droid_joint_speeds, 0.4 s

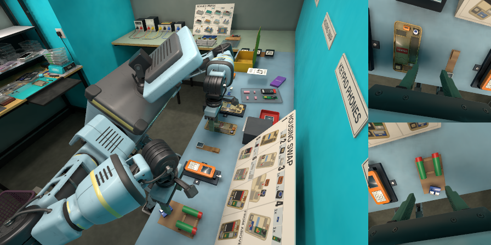R joints -13 113 71 126 113 -96 58, 405 -304 113, 1 0 -100, 0 -100 0, 70. L joints 145 30 -90 117 109 -91 87, 419 86 87, 0 0 -100, -1 -100 0, 52. Torso joints 248. Base. Camera 597 -514 672, -36 65 -67, 91 40 -10

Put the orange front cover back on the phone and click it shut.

[0.00, -0.01, 0.00, 0.00, 0.00, -0.01, -0.01, 0.36, 0.00, 0.00, 0.00, 0.00, 0.00, 0.00, 0.00, 0.53, 0.000, 0.000, 0.000, 0.000]
